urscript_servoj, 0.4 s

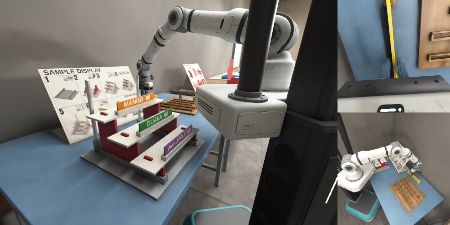R joints -37 70 61 0 50 72, 616 417 842, 0 0 -100, -57 -82 0, 16. Torso joints 602. Base. Camera -419 397 1100, 94 -13 -32, -14 -99 1
servoj([-0.6428, 1.2141, 1.0594, 0.0008, 0.8689, 1.2542])
rq_move(217)
set_torso([0.602])
set_base([0.000, 0.000, 0.0000])

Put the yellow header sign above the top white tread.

servoj([-0.6427, 1.2303, 1.0511, 0.0009, 0.8601, 1.2541])
